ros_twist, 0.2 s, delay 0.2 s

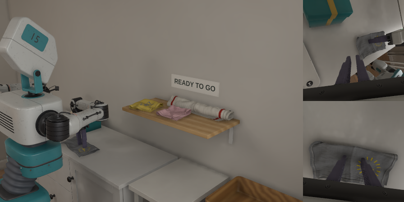R 405 164 55, 4 0 -100, -4 -100 0, 46. L 388 395 155, 8 -58 -81, -18 -81 57, 16. Base. Camera -529 -1360 839, 68 68 -29, 71 -71 -1

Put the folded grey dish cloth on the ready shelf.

right_twist: {linear: {x: 0.000, y: 0.000, z: 0.005}, angular: {x: 0.00, y: 0.00, z: 0.00}}
right_gripper: {position: 0.043}
left_twist: {linear: {x: 0.000, y: 0.000, z: 0.000}, angular: {x: 0.00, y: 0.00, z: 0.00}}
left_gripper: {position: 0.016}
cmd_vel: {linear: {x: 0.000, y: 0.000}, angular: {z: 0.00}}
